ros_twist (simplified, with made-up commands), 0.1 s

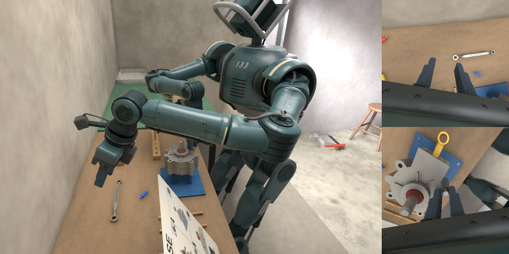R 302 61 139, 0 0 -100, -85 -53 0, 15. L 615 253 221, 35 -23 -91, -53 -85 1, 38. Base. Camera 606 782 598, -34 -83 -44, -93 37 2

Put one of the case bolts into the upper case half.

right_twist: {linear: {x: 0.000, y: 0.008, z: 0.005}, angular: {x: -0.01, y: 0.00, z: 1.67}}
right_gripper: {position: 0.024}
left_twist: {linear: {x: 0.000, y: 0.000, z: 0.000}, angular: {x: 0.00, y: 0.00, z: 0.00}}
left_gripper: {position: 0.038}
cmd_vel: {linear: {x: 0.000, y: 0.000}, angular: {z: 0.00}}
